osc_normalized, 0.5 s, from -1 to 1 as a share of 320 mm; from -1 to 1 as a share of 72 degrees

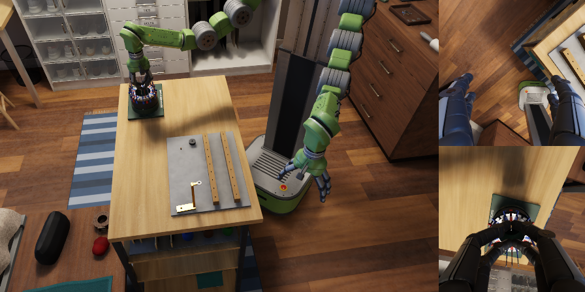R 533 -490 983, 0 -1 -100, 86 -50 0, 0, tips 18 -7 145, 18 6 146, -18 6 146, -18 -5 146. L 654 346 1038, 0 0 -100, 0 -100 0, 126, tips 18 74 147, 18 -74 147, -18 -74 147, -18 74 147. Base. Camera 1329 492 1908, -55 -39 -74, -58 82 0

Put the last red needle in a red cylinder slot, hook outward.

[0.004, 0.016, 0.015, 0.000, 0.000, 0.000, 0.77, 0.000, -0.046, 0.008, 0.000, 0.054, 0.010, 0.000, 0.051, 0.010, 0.000, -0.050, 0.010, 0.000, 0.000, 0.000, 0.000, 0.000, 0.000, -1.00, 0.000, 0.000, 0.000, 0.000, 0.000, 0.000, 0.000, 0.000, 0.000, 0.000, 0.000, 0.000, 0.000, 0.000, 0.000]
